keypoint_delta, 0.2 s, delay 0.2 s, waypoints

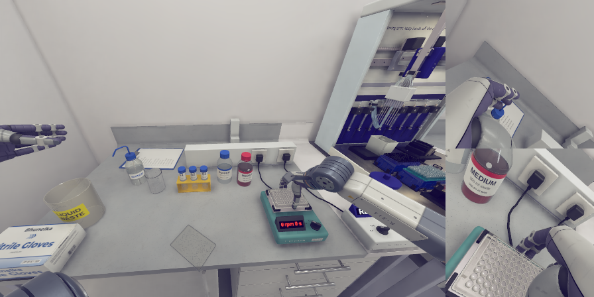R 252 443 398, -3 100 0, -7 0 100, 77, tips 15 1 125, 24 93 126, 6 92 125, -10 43 56, -22 42 51. L -413 158 335, 74 24 62, 65 -7 -75, 96, tips 15 12 123, 21 -106 124, 4 -106 125, -13 -107 122, -28 -104 102. Base. Camera 527, 0 51 86, 100 0 0

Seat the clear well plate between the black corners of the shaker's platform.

R500508500499500514501500486t500516501i499493500m500492499r500499500l501499501 L500500500 B500500500
